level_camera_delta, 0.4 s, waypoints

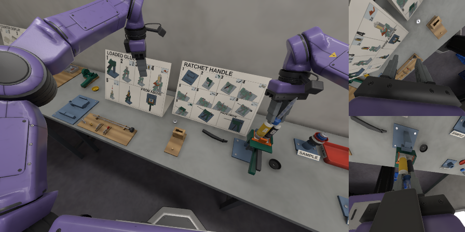R 339 346 287, 1 94 -34, 100 0 2, 22. L -128 296 501, 0 100 0, 13 0 -99, 46. Base. Camera 608, 0 76 65, 100 0 0

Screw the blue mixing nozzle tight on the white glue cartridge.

R502499500500532501478 L499500500 B500500500
